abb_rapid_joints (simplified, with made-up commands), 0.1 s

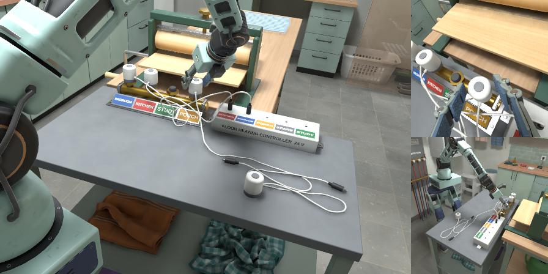R joints 12 48 12 85 48 35 82, 706 116 115, 38 54 -75, 82 -57 1, 56. Torso joints 361. Base. Camera -116 -367 538, 74 39 -55, 51 -86 8
MoveAbsJ [11.7,48.1,12.4,84.6,48.0,35.3,82.1], v10, fine, tool0;
g_MoveTo 56.2;
Set_torso [361.4];
Set_base [0.0,0.0,0.0];

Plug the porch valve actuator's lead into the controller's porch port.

MoveAbsJ [11.8,48.1,12.5,84.7,48.1,35.3,81.9], v10, fine, tool0;
g_MoveTo 58.0;
Set_base [0.1,0.0,0.0];
